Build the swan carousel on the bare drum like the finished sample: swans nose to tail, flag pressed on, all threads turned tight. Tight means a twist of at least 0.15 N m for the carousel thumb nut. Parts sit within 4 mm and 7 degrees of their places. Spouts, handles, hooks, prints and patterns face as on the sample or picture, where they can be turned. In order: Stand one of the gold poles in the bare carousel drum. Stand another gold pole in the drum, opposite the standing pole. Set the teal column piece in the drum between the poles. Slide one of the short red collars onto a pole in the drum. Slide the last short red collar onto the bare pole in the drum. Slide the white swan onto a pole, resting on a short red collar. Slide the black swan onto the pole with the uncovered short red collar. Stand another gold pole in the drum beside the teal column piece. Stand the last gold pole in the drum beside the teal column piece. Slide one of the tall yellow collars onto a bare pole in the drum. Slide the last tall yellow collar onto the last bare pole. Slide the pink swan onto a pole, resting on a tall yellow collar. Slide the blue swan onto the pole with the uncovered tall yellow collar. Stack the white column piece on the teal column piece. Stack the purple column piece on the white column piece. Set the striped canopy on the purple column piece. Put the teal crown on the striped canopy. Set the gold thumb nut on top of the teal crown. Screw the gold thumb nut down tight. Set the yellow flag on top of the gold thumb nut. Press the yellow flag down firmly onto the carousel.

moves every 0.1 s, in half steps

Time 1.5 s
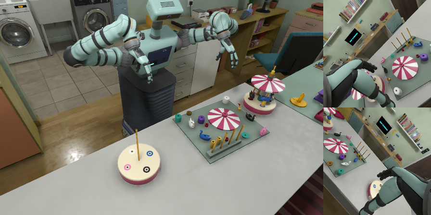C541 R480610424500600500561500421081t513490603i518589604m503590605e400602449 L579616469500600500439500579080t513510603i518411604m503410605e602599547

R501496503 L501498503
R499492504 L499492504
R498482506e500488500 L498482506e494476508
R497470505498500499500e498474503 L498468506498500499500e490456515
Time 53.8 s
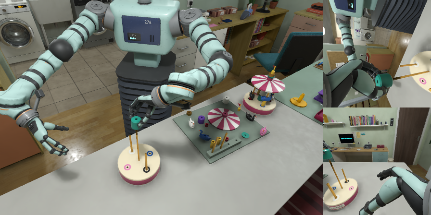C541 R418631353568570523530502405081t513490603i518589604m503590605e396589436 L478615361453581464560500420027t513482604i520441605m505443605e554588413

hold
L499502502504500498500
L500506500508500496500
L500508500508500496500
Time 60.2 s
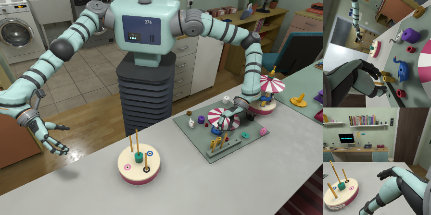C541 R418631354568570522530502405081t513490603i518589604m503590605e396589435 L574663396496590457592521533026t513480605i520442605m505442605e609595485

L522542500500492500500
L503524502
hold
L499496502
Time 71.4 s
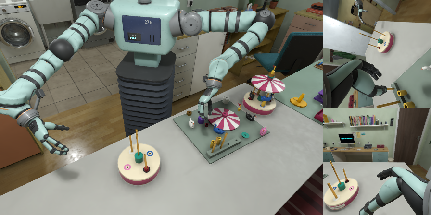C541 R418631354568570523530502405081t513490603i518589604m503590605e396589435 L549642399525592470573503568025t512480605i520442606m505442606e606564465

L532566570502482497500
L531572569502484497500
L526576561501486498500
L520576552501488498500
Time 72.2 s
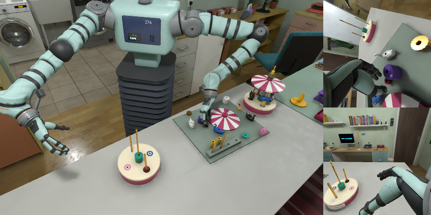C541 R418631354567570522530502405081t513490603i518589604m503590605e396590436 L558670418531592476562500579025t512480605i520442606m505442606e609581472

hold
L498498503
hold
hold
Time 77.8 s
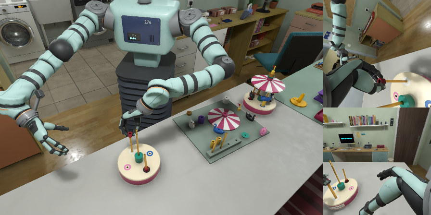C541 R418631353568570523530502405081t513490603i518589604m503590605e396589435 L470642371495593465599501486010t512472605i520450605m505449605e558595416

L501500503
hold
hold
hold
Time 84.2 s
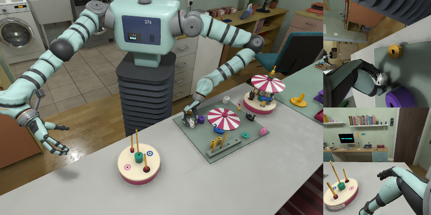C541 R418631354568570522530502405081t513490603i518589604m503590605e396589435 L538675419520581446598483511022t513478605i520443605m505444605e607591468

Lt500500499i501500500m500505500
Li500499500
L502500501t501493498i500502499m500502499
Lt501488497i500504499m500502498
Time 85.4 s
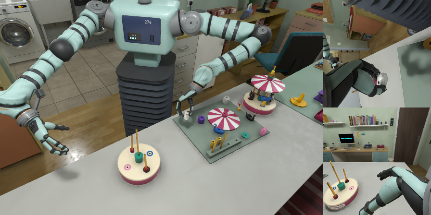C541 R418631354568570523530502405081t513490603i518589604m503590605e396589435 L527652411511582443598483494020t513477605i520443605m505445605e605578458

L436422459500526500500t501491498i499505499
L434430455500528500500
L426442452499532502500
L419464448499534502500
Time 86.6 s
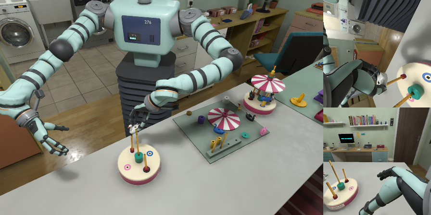C541 R418631353568570522530502405081t513490603i518589604m503590605e396589435 L473638374467582453565484426020t513476605i520443605m505445605e563586416

L461498476497516501500
L482496490497508501500e471502490
Re500500500 Lt500493498i500505499e491496496
Lt500494499i500504499m500503499
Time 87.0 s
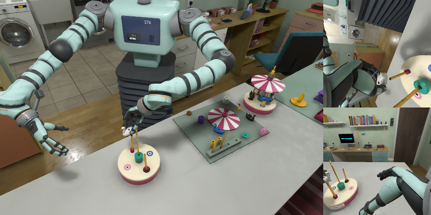C541 R418631353567570523530502405081t513490603i518589604m503590605e396590436 L469638371464582454561483422020t513477605i520443605m505445605e556587413

hold
hold
hold
L500498500
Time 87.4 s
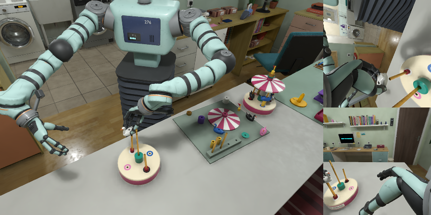C541 R418631353568570523530502405081t513490603i518589604m503590605e396589436 L469638371465582454561483423020t512477605i520443605m505445605e556587413

L502498501
hold
L501498503
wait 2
L501498503501498498500
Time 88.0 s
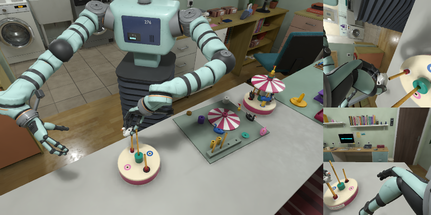C541 R418631353568570523530502405081t513490603i518589604m503590605e396589436 L470638371465582454561483423020t512477605i520443605m505445605e556587413

L503502502504496498500
L503506502
L502508501501498498500
L501508503
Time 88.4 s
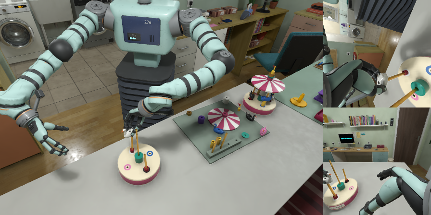C541 R418631353568570523530502405081t513490603i518589604m503590605e396589436 L470640371467583455562484424020t512477605i520443605m505445605e556588413

L501508503500500500500
L501506503
L501504503t503492498
L501496503t504491498m500504499
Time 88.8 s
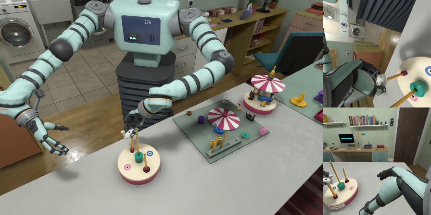C541 R418631353568570522530502405081t513490603i518589604m503590605e396589436 L470641371467583455563484424020t510477605i520444605m505445605e555589413

Lt504490498
hold
hold
hold
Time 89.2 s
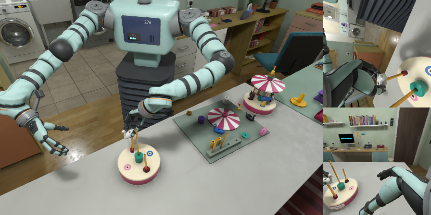C541 R418631353568570523530502405081t513490603i518589604m503590605e396589436 L470641371467583455563484424020t512477605i520444605m505445606e555588413

hold
L499490502t503490498i499504499m500504498
L499484502
L501486503t502492498
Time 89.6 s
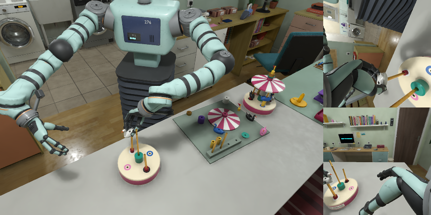C541 R418631353568570523530502405081t513490603i518589604m503590605e396589436 L470639371467583455562484424020t513477605i520443605m505445605e555588413

Lt501494498m500503499
hold
hold
Li500504499
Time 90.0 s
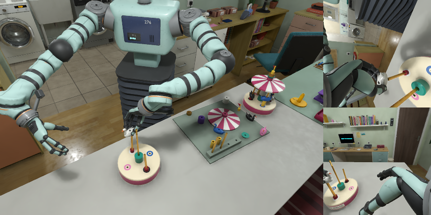C541 R418631353568570523530502405081t513490603i518589604m503590605e396589436 L470639371467583455562484424020t514477605i520443605m505445605e556587413

hold
L501498503497502501500
L501502503494502501500
L501504503494502501500
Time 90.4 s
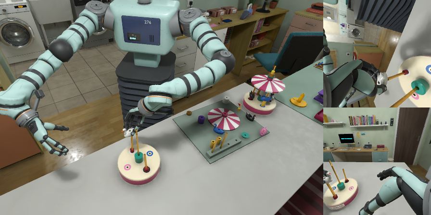C541 R418631353568570523530502405081t513490603i518589604m503590605e396589436 L470639371466582454562483423020t514477604i520443605m506445605e556588414

L501504503
L501504503
L501506503t500493498
L501504503
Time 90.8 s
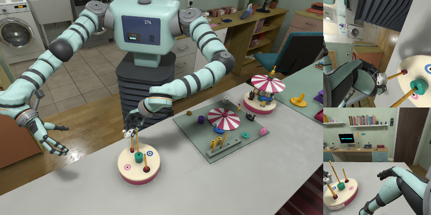C541 R418631353568570523530502405081t513490603i518589604m503590605e396589436 L470641371465581453561482423020t513477604i520444605m506445605e556589414

L502504501
Lt502491499
Lm500504499
Lt503490498
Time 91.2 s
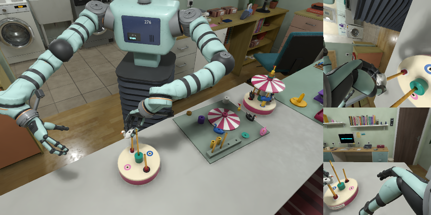C541 R418631353568570522530502405081t513490603i518589604m503590605e396589436 L470641371465581453561482423020t512477605i520444605m506445605e556589414

L501498503i499504500
hold
hold
hold
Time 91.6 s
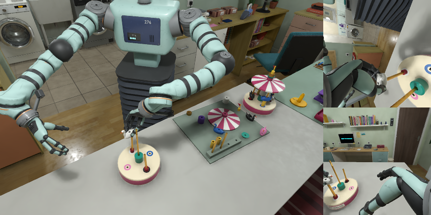C541 R418631353568570523530502405081t513490603i518589604m503590605e396589436 L470641371465581453561482423020t512477604i520444606m506445606e556589414

hold
hold
L502490501
L502484501
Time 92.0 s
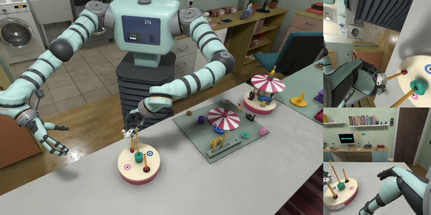C541 R418631353568570523530502405081t513490603i518589604m503590605e396589436 L470640371466581453561482423020t513477604i520443606m506445606e556589414

L499486502t502492498
Lt501494499m499503499
hold
Li500504499
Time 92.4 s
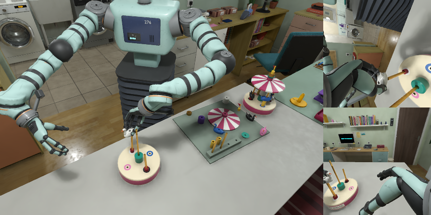C541 R418631353568570523530502405081t513490603i518589604m503590605e396589436 L470639371466581453561482423020t514477605i520443606m505445606e556588414

hold
hold
L502498504501500503500
L505502503501502506500
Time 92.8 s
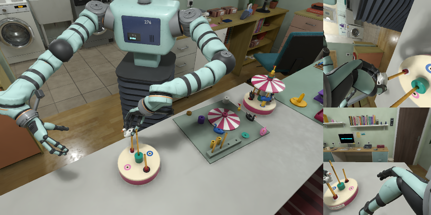C541 R418631353568570523530502405081t513490603i518589604m503590605e396589436 L470639371465581453562482423020t514477605i520443606m505445606e557588414

L505504503499502504500
L503506502
L501506503
L499504502
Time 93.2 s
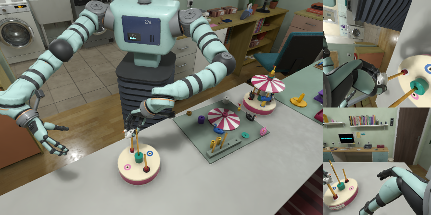C541 R418631353568570523530502405081t513490603i518589604m503590605e396589436 L471641371463580454561484423020t514477605i520443606m505445606e557590414

L501504503
hold
L501498503
Lt499493499i499504499
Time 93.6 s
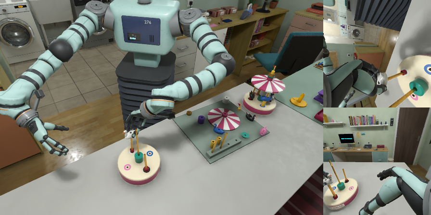C541 R418631353568570523530502405081t513490603i518589604m503590605e396589436 L471642371463580454561484423020t514477605i520443606m505445606e557591415

hold
hold
hold
hold
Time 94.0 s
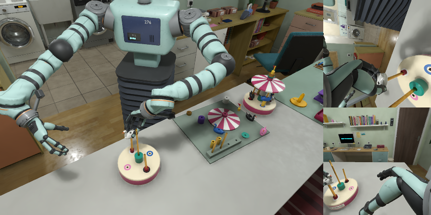C541 R418631353568570523530502405081t513490603i518589604m503590605e396589436 L471642371463580454561484423020t512477605i520444606m505445606e557591415

L499496504
hold
hold
hold
L501504503
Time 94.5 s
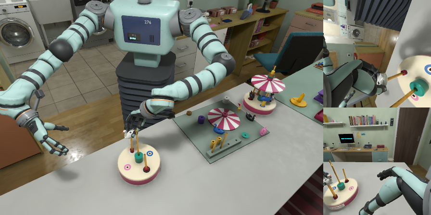C541 R418631353568570523530502405081t513490603i518589604m503590605e396589436 L471642371463580454561484423020t512477605i520444606m505445606e557591415

L501514503
L498526503
L498538503
L498548503
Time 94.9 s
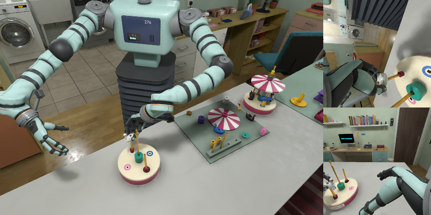C541 R418631353568570523530502405081t513490603i518589604m503590605e396589436 L470648371463581454561484423020t512477605i520444606m505445606e556594415

L498552503
L498548503
L499540504
L499530504
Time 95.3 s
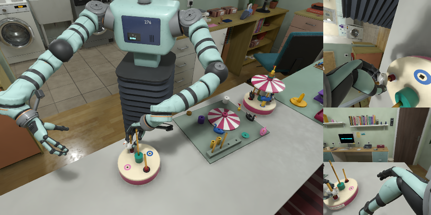C541 R418631353568570523530502405081t513490603i518589604m503590605e396589436 L470659372463581454561484423020t512477605i520444606m505445606e553601417

L499520504t501495499i500503499m501502499
L501508503t500498500i500501500m500501500
Lt500501500i500499500m500499500
L501498503t500501500i500498500m499499500
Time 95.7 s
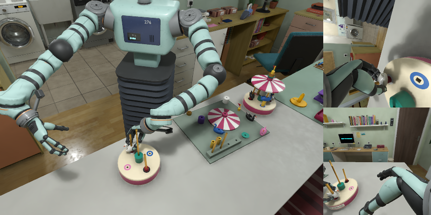C541 R418631353568570523530502405081t513490603i518589604m503590605e396589436 L470662372463580454561484423021t512478605i520443606m505445606e552603417

Lt500502500i500498500m500498500
Lt500502500i500497500m500497500
Lt500506500i500495500m500494500
Lt500505500i500497500
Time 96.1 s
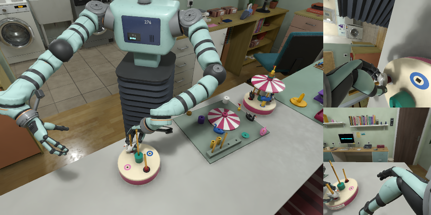C541 R418631353568570523530502405081t513490603i518589604m503590605e396589436 L470662372463580454561484423027t512481605i520440606m505441606e552603417

Lt500503500
Lt501500499
Lm501500499
Le495512504
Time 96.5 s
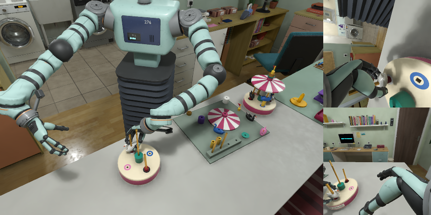C541 R418631353568570523530502405081t513490603i518589604m503590605e396589436 L470662372463580454561483423032t513483605i520438606m505438605e552603417

L499496502e492530512
Le489540517
Le487542520
Le489532517
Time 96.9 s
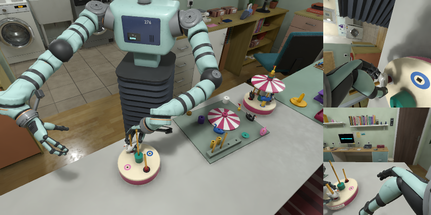C541 R418631353568570523530502405081t513490603i518589604m503590605e396589436 L469662372463581454561484422032t513483604i520438606m506438605e551611421

L502498501
hold
hold
L501482503
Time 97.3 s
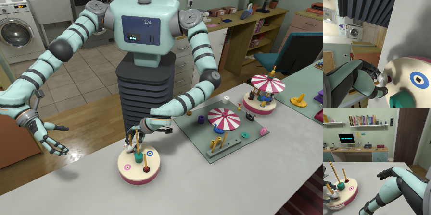C541 R418631353568570523530502405081t513490603i518589604m503590605e396590436 L470662372463581454561484423032t513483604i520438606m506438605e551613422

L501466503
L501450503
L501442503
L502458504
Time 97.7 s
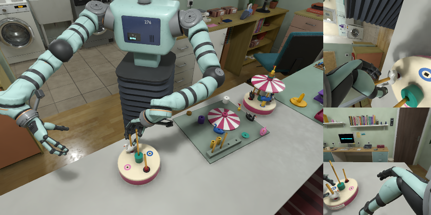C541 R418631353568570523530502405081t513490603i518589604m503590605e396590436 L470652372463580453561483423032t513483604i520438606m506438605e553608420

L510480507502500501500
L532490514503500499500
L556496524502502497500t500503500i500497500m500497501
L580498532504504498500t500509500i500492500m500491501
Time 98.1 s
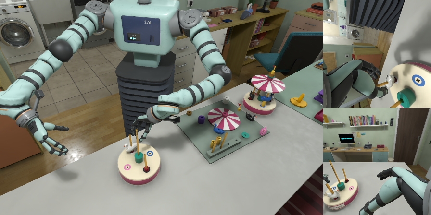C541 R418631353568570523530502405081t513490603i518589604m503590605e396590436 L479651375464582455560484422034t513484604i520437606m506437605e560607422

L592496538505504496500t500514500i500487500m500486500
L599496540506504494500t500514500i500487500m500487500
L600498541506504494500
L599498540505504496500
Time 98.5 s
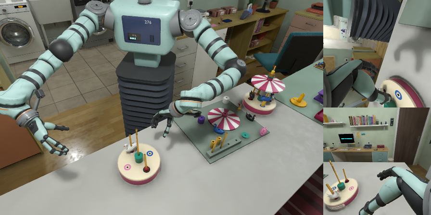C541 R418631353568570523530502405081t513490603i518589604m503590605e396590436 L500650384465584459558485420062t513498604i520423606m506423606e577604430

L599498540506504494500
L596498540504504493500
L596498540504504493500
L599498540506504494500
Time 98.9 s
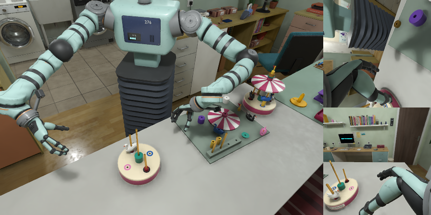C541 R418631353568570523530502405081t513490603i518589604m503590605e396590436 L522651393468587462555485418064t513499604i520423606m506423606e592598441

L599496540506504494500
L599496540504504493500e542452548
L599498540504504493500e536450546
Re499502502 L596498540506504494500e530452545
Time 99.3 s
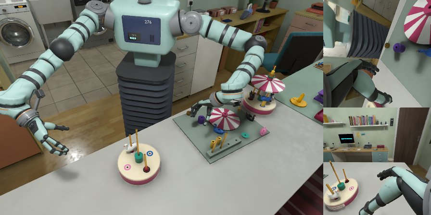C541 R418631353568570522530502405081t513490603i518589604m503590605e397588435 L544650402470589466552486416064t513499604i520423606m506423606e602587453

L596498540506504494500
L596498540504502493500
L597496539504502493500
L597496542504504493500
